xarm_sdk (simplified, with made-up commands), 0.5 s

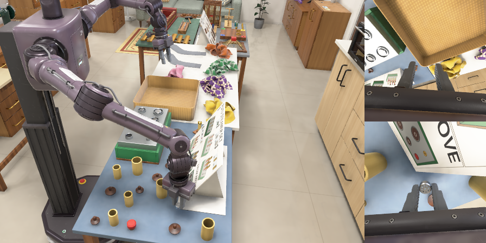R 554 -452 69, 1 0 -100, 86 -51 1, 23. L 483 306 306, 20 -17 -97, 66 76 0, 36. Base. Camera 537 -1143 937, 2 81 -58, 100 -1 3
right.set_servo_cartesian([554.1, -451.7, 68.9, 179.6, -0.4, 59.3])
right.set_gripper_position(178)
left.set_servo_cartesian([483.3, 305.8, 306.4, 180.0, 15.2, 139.0])
left.set_gripper_position(279)
base.move(0.0, 0.0, 0.0)

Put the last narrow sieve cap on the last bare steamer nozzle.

right.set_servo_cartesian([511.4, -370.8, 136.4, 179.9, -0.1, 38.9])
right.set_gripper_position(157)
left.set_servo_cartesian([483.0, 306.2, 306.5, 180.0, 15.3, 139.1])
